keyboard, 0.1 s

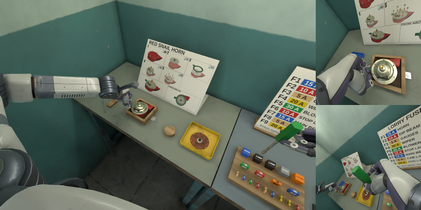R 374 384 219, -83 31 46, 48 0 88, 11, tips 15 29 124, 15 65 125, 7 45 63, -10 43 56, -22 42 51. L -145 574 517, 21 97 -9, 7 -10 -99, 0, tips 18 -35 106, 20 -53 107, 6 -43 67, -10 -41 60, -21 -40 54. Base. Head 24 48. Camera 646, 0 74 67, 100 0 0

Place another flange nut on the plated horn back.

R> x11
